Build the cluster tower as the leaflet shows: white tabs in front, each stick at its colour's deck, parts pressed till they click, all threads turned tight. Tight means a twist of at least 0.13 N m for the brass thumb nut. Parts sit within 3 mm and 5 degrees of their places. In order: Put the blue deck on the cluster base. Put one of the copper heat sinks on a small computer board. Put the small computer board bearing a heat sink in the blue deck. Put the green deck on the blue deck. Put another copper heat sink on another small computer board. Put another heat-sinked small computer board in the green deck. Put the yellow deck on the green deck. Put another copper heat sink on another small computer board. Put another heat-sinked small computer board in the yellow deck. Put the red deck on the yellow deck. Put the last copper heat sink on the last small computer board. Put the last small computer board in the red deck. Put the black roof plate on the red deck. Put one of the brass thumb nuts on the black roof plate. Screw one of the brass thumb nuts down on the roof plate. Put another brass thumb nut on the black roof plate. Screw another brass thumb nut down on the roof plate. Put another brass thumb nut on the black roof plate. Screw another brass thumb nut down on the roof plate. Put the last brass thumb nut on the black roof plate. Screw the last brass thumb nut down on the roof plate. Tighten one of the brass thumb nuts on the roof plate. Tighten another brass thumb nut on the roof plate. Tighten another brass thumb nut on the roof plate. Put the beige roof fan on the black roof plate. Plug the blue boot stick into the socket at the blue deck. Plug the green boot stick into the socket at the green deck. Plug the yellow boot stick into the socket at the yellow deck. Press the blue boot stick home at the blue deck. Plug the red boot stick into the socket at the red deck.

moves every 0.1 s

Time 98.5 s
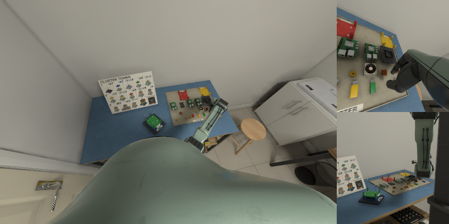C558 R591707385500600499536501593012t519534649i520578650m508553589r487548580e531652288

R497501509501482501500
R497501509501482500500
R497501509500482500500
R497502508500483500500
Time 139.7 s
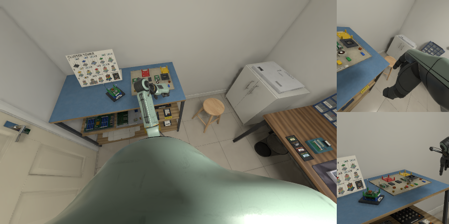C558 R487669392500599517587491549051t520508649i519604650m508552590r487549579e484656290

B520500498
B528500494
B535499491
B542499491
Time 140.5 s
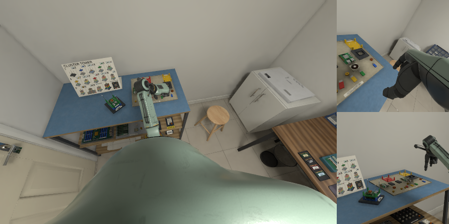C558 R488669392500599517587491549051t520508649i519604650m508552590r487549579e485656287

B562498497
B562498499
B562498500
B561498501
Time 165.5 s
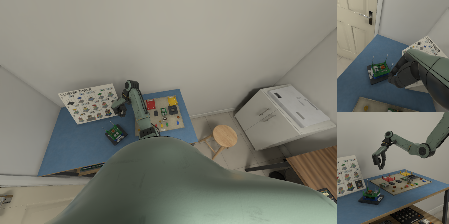C558 R412686355502596472400500492000t519547648i523563651m508552582r487549573e474648300

R477504484500481501500
R477505484500481501500
R478505484500481500500
R479506484500482500500
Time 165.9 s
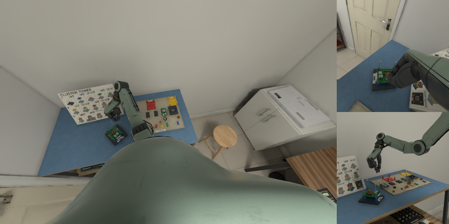C558 R402688348510596474407500463000t519547648i523563651m508552582r487549573e465642304

R478506483500482500500
R478506483500481500500
R478506484500481500500
R479506485500482500500
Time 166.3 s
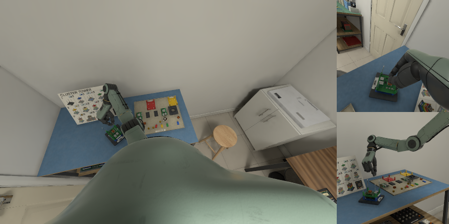C558 R393691340517596478422500438000t519547648i523563651m508552582r487549573e454634306

R480505486500484500500
R487503490500489501500
hold
hold
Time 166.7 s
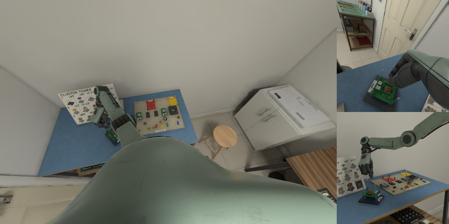C558 R388693336520596481433499426000t519547648i523563651m508552582r487549573e447628308

R501499500
hold
hold
hold
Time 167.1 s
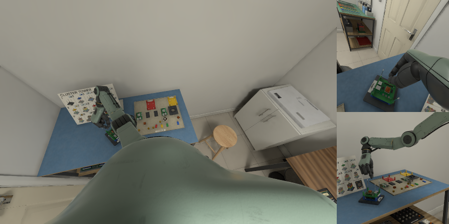C558 R387692336520596481433499426000t519547648i523563651m508552582r487549573e447628307

hold
hold
hold
R509497506500508500500t500502499
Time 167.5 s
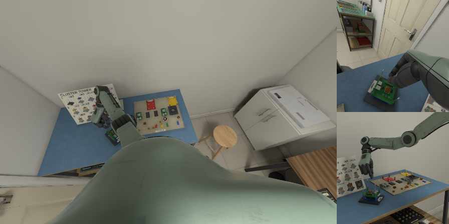C558 R387692336520596481433499426000t519547648i523563651m508552582r487549573e446628307

R517495512500515500500t500500499i500501500m500500501r500500501
R522494514500518500500t500493500i499509501m500500504r500499504
R522493514500519500500t500487500i498517501m500500507r500499506
R522493514500520500500i498514500r500499506
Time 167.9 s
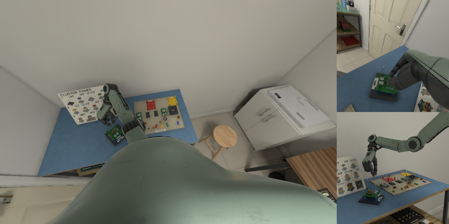C558 R394690341515596477418499442000t519543648i522568651m508552585r487549575e457638305

R521494514500519500500i499508499r500500503
R521495513500519500500i499502499
R521494513500519500500
R522495513500519500500
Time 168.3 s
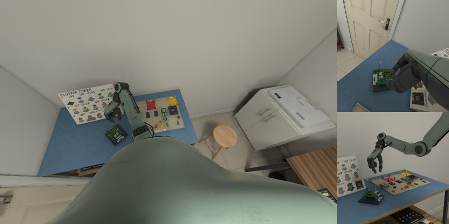C558 R405687347507596474404499472012t519534648i521578650m508552589r487548580e468646301

R522495514500519500500
R521496513500518499500
R521497513500518499500
R521498513500519500500
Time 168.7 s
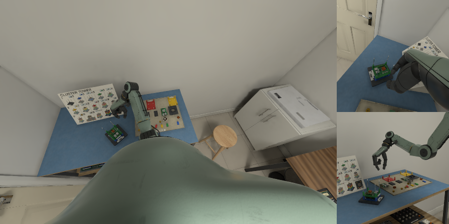C558 R413685353499596473400500501013t519534648i520578650m508552589r487548580e476651297

R521498513500519500500t500501500
R522499513500519500500
R521499514500519500500
R521500513500518500500
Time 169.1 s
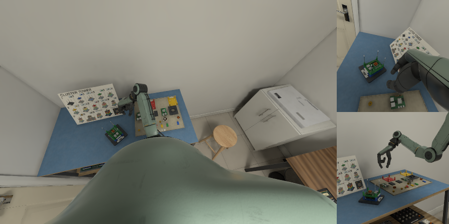C558 R422684360491596474405499530012t519535648i520578650m508552589r487548580e483655292

R521501513500518500500
R521501513500519499500
R521501512500519499500
R521502512501519500500
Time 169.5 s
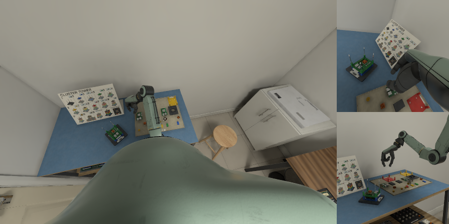C558 R432685365484596477417500556012t519535648i520578650m508552589r487548580e487658286

R521503513501519500500
R521503513500519500500
R521504512500518500500t500500501
R521505512500518499500
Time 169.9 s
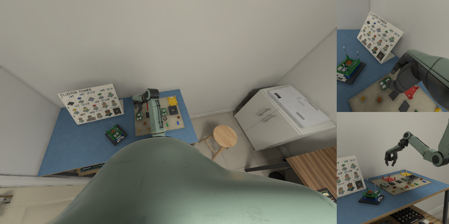C558 R441686371478596483437499577012t519535648i520578650m508552589r487548580e491661281

R521506513500519499500
R520505513501519500500
R520505512501519500500
R521506512500519499500
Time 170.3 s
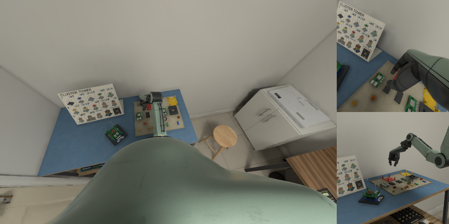C558 R450688377474596490462499592012t519535649i520578650m508552589r487548580e493663277

R520506513500519499500
R520506512500519500500
R520506512501519500500
R520505513501519499500
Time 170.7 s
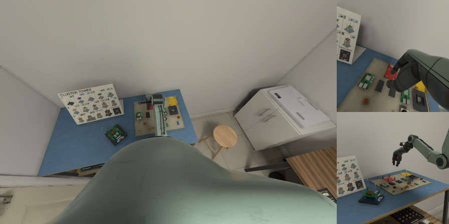C558 R459691383472596497490500599012t519535649i520578650m508552589r487548580e494663274

R520505512500519499500
R520506512500519499500
R519506513500519499500
R519506513500519499500
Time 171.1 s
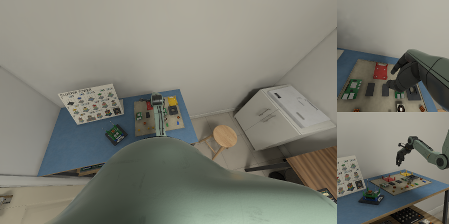C558 R468693389473596505519500598012t519535649i520578650m508552589r487548580e493663274

R519506512500519499500
R520505512501519500500
R519505513501519500500
R519506513500519499500
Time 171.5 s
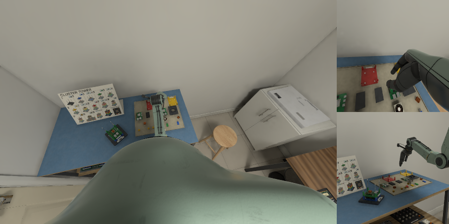C558 R477696395475596513546500589012t519535649i520578650m508552589r487548580e493663276

R519506513500519499500
R519506513500519499500
R520505513500519499500
R520505512500519499500
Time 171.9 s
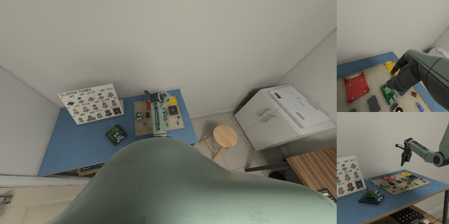C558 R484698400479596519567500574012t519535649i520578650m508552589r487548580e492661282

R520505513500519499500
R519506513500519500500
R519506513500519500500
R519505513499519499500
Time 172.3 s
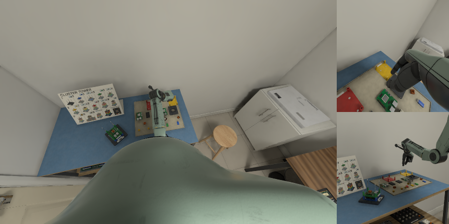C558 R495701407486596525588500548012t519535649i520578650m508552589r487548580e491657290

R519505513500519499500
R518505513500519500500
R517505511500517500500
R510502507500510499500
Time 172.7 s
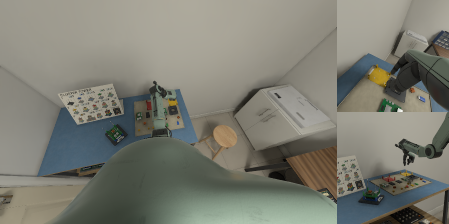C558 R503703413494596527598500522012t519535649i520578650m508552589r487548580e490650301

hold
hold
hold
hold
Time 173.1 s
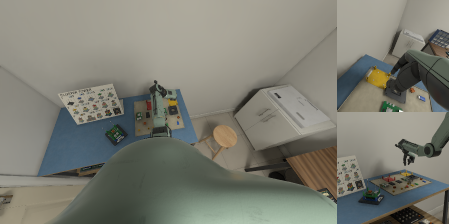C558 R504703413495596527598499520012t519535649i520578650m508552589r487548580e489649303

R500501500
R500505500e500505500
R500513500e500513500
R500520500e500519500
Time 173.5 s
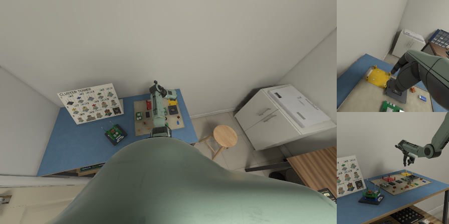C558 R504704413495596527598499520012t519535649i520578650m508552589r487548580e489651302

R500525500e500521500
R500524500e500521500
R500521500e500521500
R500519500e500521500
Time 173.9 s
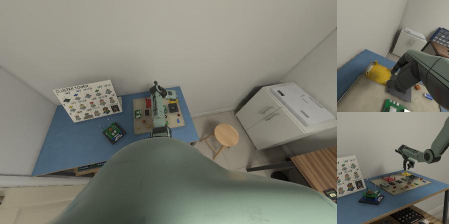C558 R504705413495596527598499520012t519535649i520578650m508552589r487548580e489650302

R500516500e500521500
R500508500e500514500
hold
hold
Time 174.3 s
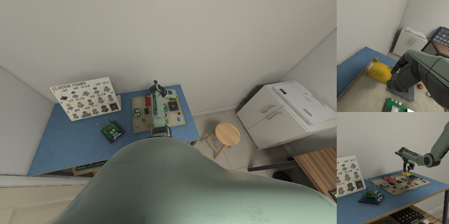C558 R504703413495596527598499520012t519535649i520578650m508552589r487548580e489650302

hold
hold
R500501500
R500501500499500501500
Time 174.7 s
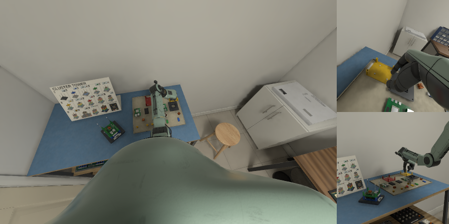C558 R504704413495596527598500520012t519535649i520578650m508552589r487548580e489650302

hold
hold
hold
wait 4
R500508500
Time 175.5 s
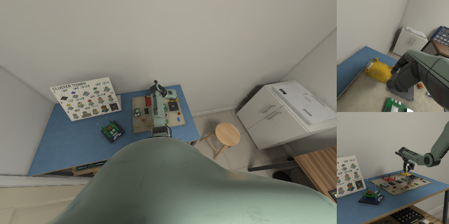C558 R504704413494596526598500520012t519535649i520578650m508552589r487548580e489649303

R499515500501500500500
R499516500
R500513500
R500511500
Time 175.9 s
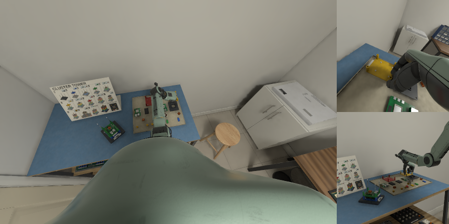C558 R504710413494596527598500520012t519535649i520578650m508552589r487548580e489649303

R500510500
R500506500
hold
hold
Rt500505500i500497500
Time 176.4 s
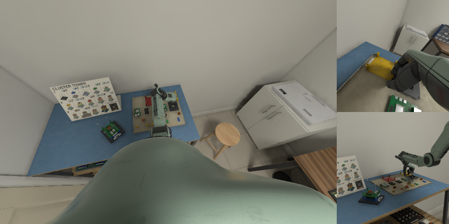C558 R504713413494596527598500520012t519535649i520578650m508552589r487548580e489649303

Rt500506499i500496500
Rt500506499i500495500
Rt500505500i501495500
Ri501495500
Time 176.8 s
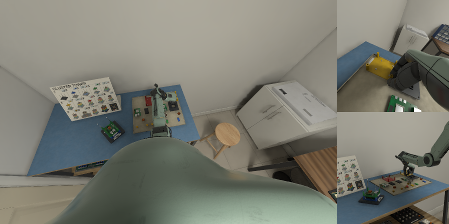C558 R504713413494596527598500520002t519541648i521573650m508552589r487548580e489649303

Rt500503500i501495500
Rt500505500i500495500
Rt500502499i500498499
Rt501506498i501494498m500500498r500500498
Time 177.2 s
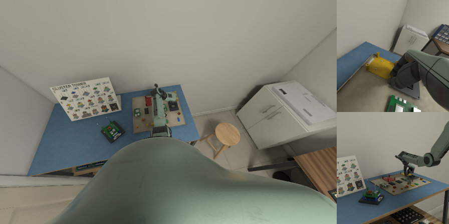C558 R504713413494596527598500520000t519543649i521570651m508552589r487548580e489649303

Rt501510496i502489496m500500496r500500496
Rt501512496i502488496
Rm500500496r500500496
Rm500500496r500500497
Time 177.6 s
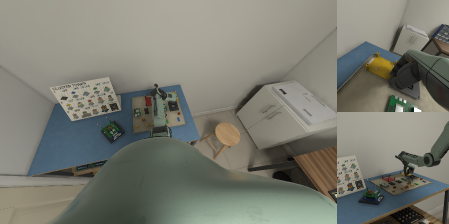C558 R504713413494596527598500520000t519544648i522569650m508552585r487548575e489649303

Rt502511497m500500496r500500497
Rm500500496r500501497
R497500500
R493500499m500500496r500501497
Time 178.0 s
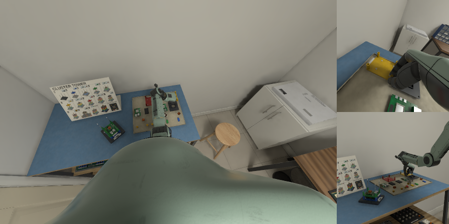C558 R503713413494596527598500520000t519544648i522569650m508553580r487549571e489649303

R489500498
R488500498m500501497r500501497
R488499498
R488499498
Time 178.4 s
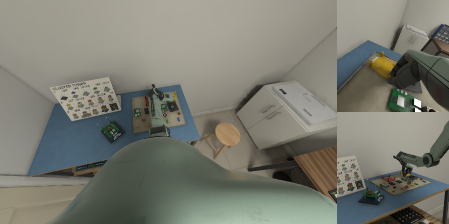C558 R498712412494596527598500520000t520545648i522569650m508554576r487550568e487649303

R491500498t501505498i501494498
R496500499t499500500i500500501m500499501r500500501
R499500500t500499500i500501500
hold
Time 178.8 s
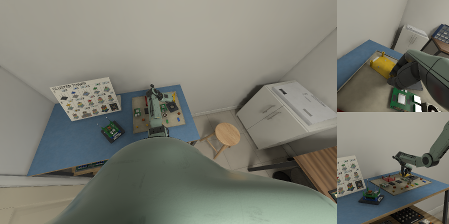C558 R496713412494596527598500520000t519543649i522570651m508553577r487550569e486649302

Rt500499500i500501499
Rt500499500
Rt500495500i499505500r500499501
Rt500492500i499508500m500500506r500498505
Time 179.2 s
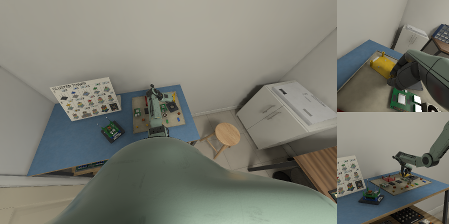C558 R496713412494596527598500520004t519540649i521573650m508553577r487550569e486649302

Rm500500505r500499507
Rt500495500r500499507
Rm500498505r500500505
Rm500498505r500500504
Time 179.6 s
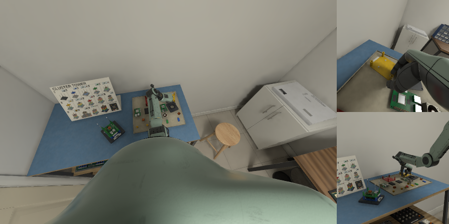C558 R496713412494596527598500520012t519534649i521579650m508552583r487548577e486649302

hold
Rm500501502
Rm500501502
hold
Rm499501502
R500494500t500496500i499503500
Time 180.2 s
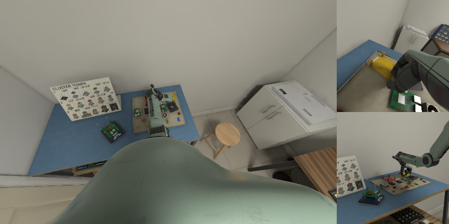C558 R496713412494596527598500520013t519534649i521579650m508552589r487549580e486649302

R500482501t500493500i499507500m500501501
R505475510t500490500i499510500
R512477526t500489500i499511500
R515487534t500489500i499511500
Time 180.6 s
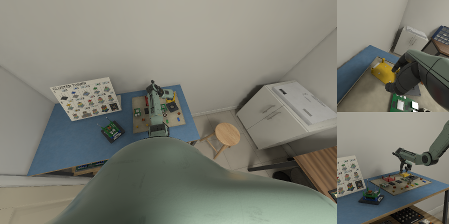C558 R498704418494596527598500520029t519523649i520589650m508553590r487549580e487646308

R514501531t501489500i500511500
R509507520t500489500i500511500
R504503508t500492500
Rt500495500
